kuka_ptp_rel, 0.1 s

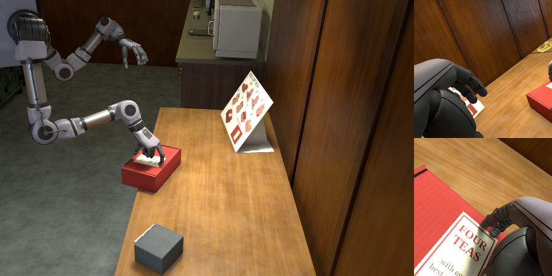R joints -9 14 108 -8 -80 51, 395 -394 883, -10 10 -99, 69 -71 -14, 96, tips 15 -12 123, 26 105 124, 5 102 126, -11 40 66, -27 38 59. L joints 24 0 112 59 -99 -25, 512 74 1118, -4 -48 -88, -48 78 -40, 78, tips 15 0 125, 25 -93 125, 5 -93 125, -15 -93 122, -38 -93 107. Torso joints 561. Base. Camera -122 -1708 1763, 45 75 -49, 87 -49 5

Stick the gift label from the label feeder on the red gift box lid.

R: PTP_REL {A1 -0.07, A2 -0.07, A3 0.13, A4 -0.07, A5 -0.06, A6 -0.01}
R: SET_middle({middle_x 0.0, middle_y 1.1, middle_z -0.4})
L: GRIP(77.5)
